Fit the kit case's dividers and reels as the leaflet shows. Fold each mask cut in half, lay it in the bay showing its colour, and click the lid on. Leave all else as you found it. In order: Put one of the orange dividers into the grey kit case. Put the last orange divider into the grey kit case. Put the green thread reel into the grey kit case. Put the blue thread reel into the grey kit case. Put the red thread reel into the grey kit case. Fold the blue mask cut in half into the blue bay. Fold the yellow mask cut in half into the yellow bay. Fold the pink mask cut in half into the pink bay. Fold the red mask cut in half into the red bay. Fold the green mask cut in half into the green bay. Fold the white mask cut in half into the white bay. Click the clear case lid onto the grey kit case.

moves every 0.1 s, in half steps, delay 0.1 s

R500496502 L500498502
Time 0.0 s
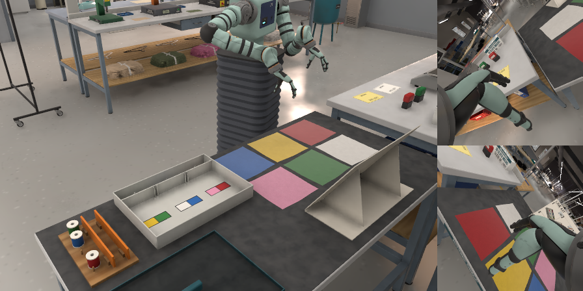C530 R579670663500600500584500446081t513490603i518589604m503590605e490602682 L634663738500600500416500554081t513510603i518411604m503411605e613657815

Le508498500
L498496504e518496503
Le514496501
hold
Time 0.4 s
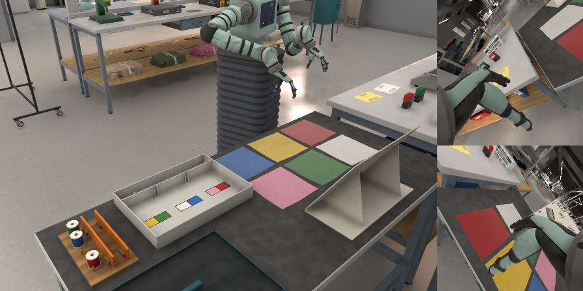C530 R580670663500600500584500446081t513490603i518589604m503590605e490602682 L634663738500600500416500554081t513510603i518411604m503411605e614656815

hold
hold
B500495492
B500484477
B499472461
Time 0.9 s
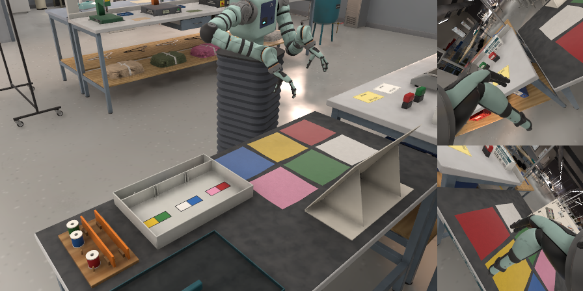C530 R578669662500600500584500446081t513490603i518589604m503590605e488602682 L633663737500600500416500555081t513510603i518411604m503411605e615656814

R490502493 B498462448
B498457440
B498457439
B498461446
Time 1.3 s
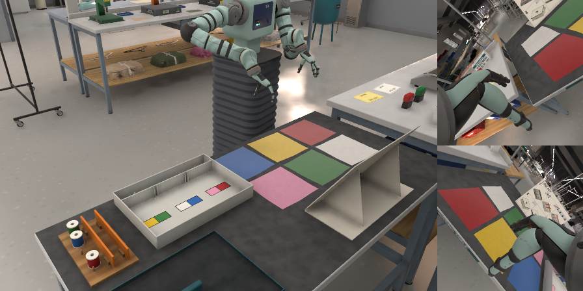C530 R548670648500600500575501434081t513490603i518589604m503590605e462601681 L613663713500600500425500566081t513510603i518411604m503411605e607656792

B498469457
B499481473
B500492489
B501496499
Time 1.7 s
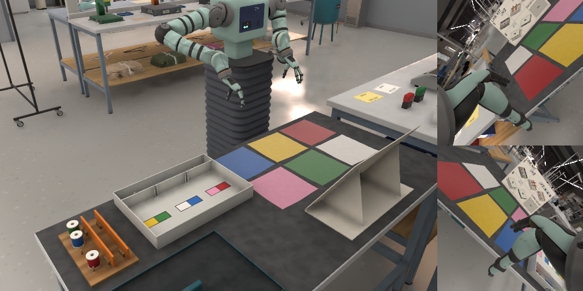C530 R518670639500600501565500424081t513490603i518589604m503590605e439601683 L592663695501600501435500576081t513510603i518411604m503411605e597656775

B501494501
B502490501
B503485500
B504480500
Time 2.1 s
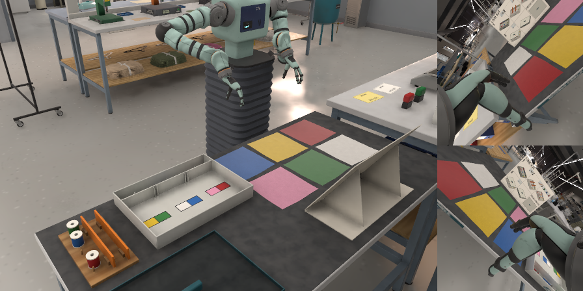C530 R518669638499600500565500424081t513490603i518589604m503590605e437602681 L592663693500600500435500576081t513510603i518411604m503411605e595656772

B505475500
B506472500
B506468500
B507464500
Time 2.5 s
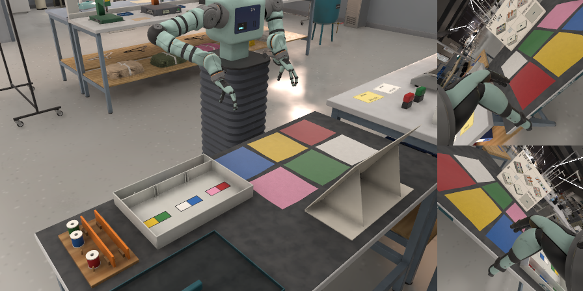C530 R510670628500600500565500424081t513490603i518589604m503590605e430601673 L584663684500600500435500576081t513510603i518411604m503411605e588656763

B508461500
B509457500
B509454500
B510451500
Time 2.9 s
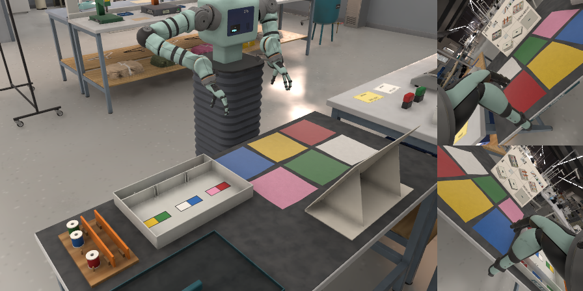C530 R499669615500600500565500424081t513490603i518589604m503590605e419601659 L573663670500600500435500576081t513510603i518411604m503411605e577656750

B510447500
B511445500
B511443500
B512440500
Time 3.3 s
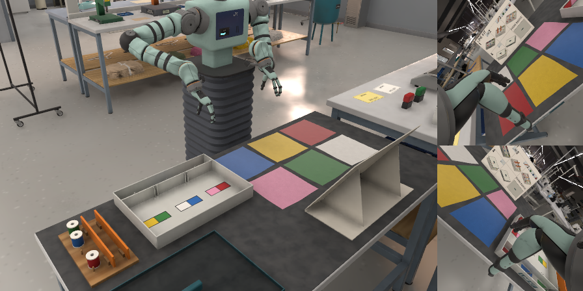C530 R484670596500600500565500424081t513490603i518589604m503590605e404601640 L558663652500600500435500576081t513510603i518411604m503411605e563656731

B512438500
B512437500
B513435500
B513433500
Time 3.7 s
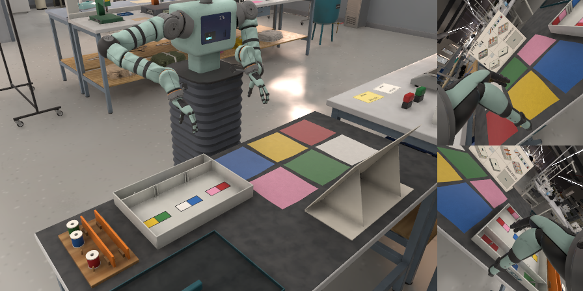C530 R467670574500600500565500424081t513490603i518589604m503590605e387601618 L541663630500600500435500576081t513510603i518411604m503411605e545656709

B513433500
B513433500
B513432500
B514432500
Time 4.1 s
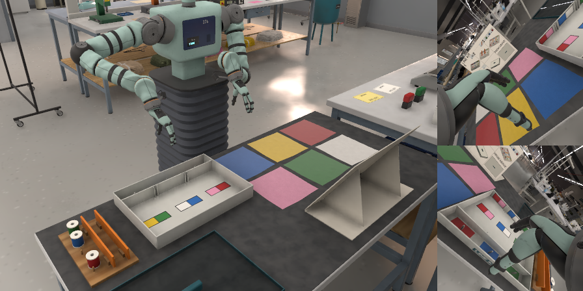C530 R448670550500600500565500424081t513490603i518589604m503590605e368601595 L522663606500600500435500576081t513510603i518411604m503411605e526656685

B514432500
B513433500
B513433500
B513434499
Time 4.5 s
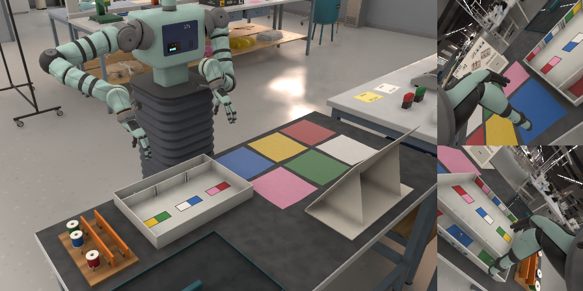C530 R429670526500600501565500424081t513490603i518589604m503590605e349601570 L503663581500600501435500576081t513510603i518411604m503411605e507656661

B512436499
B512438500
B512439500
B512441500
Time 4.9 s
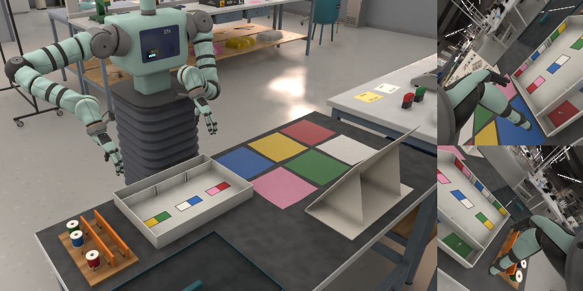C530 R410670503500600500565500424081t513490603i518589604m503590605e330601547 L484663558500600500435500576081t513510603i518411604m503411605e489656638

B511444500
B510446500
B510449500
B510452500
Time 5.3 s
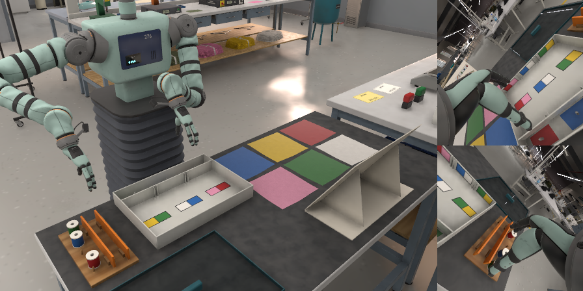C530 R394670482500600501565500424081t513490603i518589604m503590605e314601527 L468663538500600501435500576081t513510603i518411604m503411605e473656618

B509455500
B508458500
B507462500
B507466500
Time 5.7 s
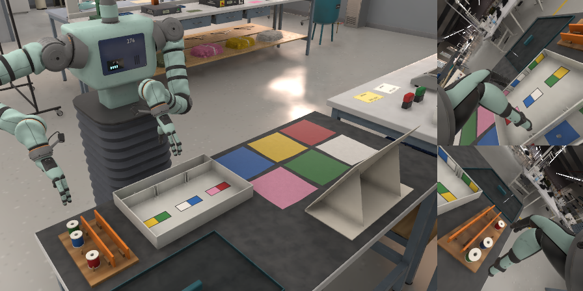C530 R381670466500600501565500424081t513490603i518589604m503590605e301601511 L455663521500600501435500576081t513510603i518411604m503411605e460656601

B506470500
B505474500
B504478500
B504482500
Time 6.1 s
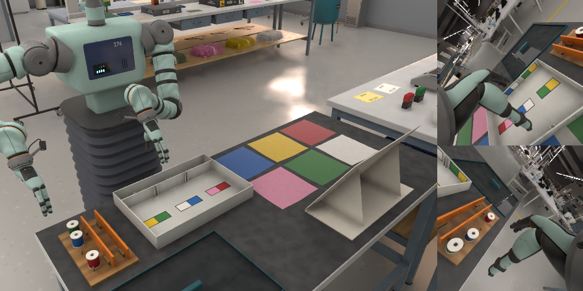C530 R372670455500600501565500424081t513490603i518589604m503590605e293601500 L446663510500600501435500576081t513510603i518411604m503411605e451656590

B503486500
B502490500
hold
hold
